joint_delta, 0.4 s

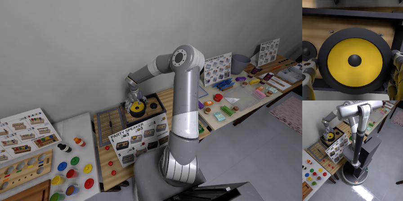R joints 30 45 48 107 -61 57 -67, 584 61 199, 0 -1 -100, -6 100 -1, 152, tips 0 -86 177, 30 89 179, 0 95 175, -30 90 178. Torso joints 815. Base. Camera 14 132 940, 61 -21 -77, -32 -95 0

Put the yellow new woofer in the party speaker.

R495509491501494488510491t500536506i500482505m500484505r500482505 B500500500
